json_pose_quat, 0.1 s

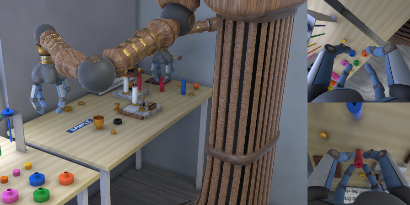R 674 -444 85, 0 0 -100, 48 88 0, 41, tips 0 -31 178, 30 0 179, 0 30 179, -30 0 179. L 446 560 268, 0 0 -100, 0 -100 0, 69, tips 0 45 179, 44 0 179, 0 -44 179, -44 0 179. Base. Camera -778 1442 874, 58 -72 -37, -77 -63 2
{"right": {"position": [0.674, -0.444, 0.085], "rotation": [0.000, -0.247, -0.969, -0.001], "gripper": 0.041, "thumb": [0.000, -0.031, 0.178], "index": [0.030, 0.000, 0.179], "middle": [0.000, 0.030, 0.179], "ring": [-0.030, 0.000, 0.179]}, "left": {"position": [0.446, 0.560, 0.268], "rotation": [0.002, -1.000, 0.002, 0.000], "gripper": 0.069, "thumb": [0.000, 0.045, 0.179], "index": [0.044, 0.000, 0.179], "middle": [0.000, -0.044, 0.179], "ring": [-0.044, 0.000, 0.179]}, "base": [0.000, 0.000, 0.000]}

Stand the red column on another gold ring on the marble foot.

{"right": {"gripper": 0.030, "thumb": [0.000, -0.023, 0.178], "index": [0.025, 0.000, 0.179], "middle": [0.000, 0.023, 0.179], "ring": [-0.025, 0.000, 0.179]}, "left": {"gripper": 0.070, "index": [0.045, 0.000, 0.179], "middle": [0.000, -0.045, 0.179]}}
